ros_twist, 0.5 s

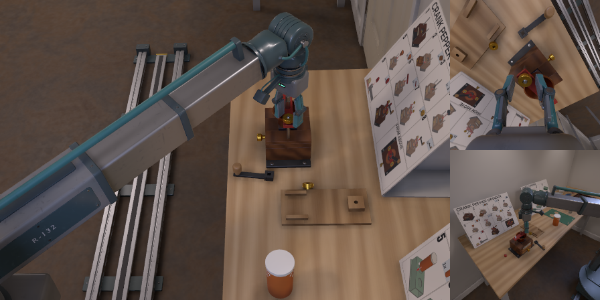R 548 -606 149, 0 0 -100, 65 76 0, 40. Camera -441 -549 1096, 68 7 -73, 3 -100 -7

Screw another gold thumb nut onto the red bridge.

twist: {linear: {x: -0.060, y: -0.027, z: 0.063}, angular: {x: 0.07, y: 0.11, z: 0.51}}
gripper: {position: 0.032}
